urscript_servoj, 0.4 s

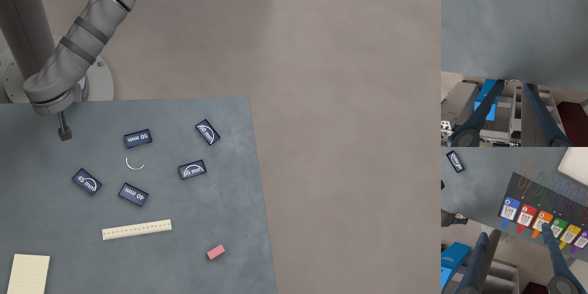R joints 83 71 -75 122 135 -122 92, 420 -341 207, 0 0 -100, 2 -100 0, 124. L joints 80 -8 -109 61 140 -110 71, 437 -65 6, -35 23 -91, -53 -85 0, 48. Camera 982 -226 1110, -18 34 -92, 60 78 17
servoj([1.4463, 1.2328, -1.3047, 2.1257, 2.3526, -2.1334, 1.6048]) # right
rq_move(0) # right
servoj([1.4048, -0.1367, -1.9049, 1.0693, 2.4518, -1.9133, 1.2413]) # left
rq_move(156) # left

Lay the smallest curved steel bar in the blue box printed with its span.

servoj([1.4097, -0.1354, -1.9040, 1.0739, 2.4567, -1.9159, 1.2448]) # left
rq_move(189) # left
